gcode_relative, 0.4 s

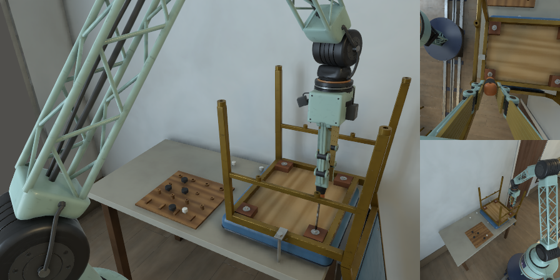R 249 -660 289, -8 4 -100, 65 -76 -8, 32. Base. Camera -447 -189 803, 87 -20 -44, -25 -97 -6

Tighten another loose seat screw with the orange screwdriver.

G91 G1 X1.2 Y-0.4 Z-8.4 A1.0 B-1.2 C16.0 S0.0
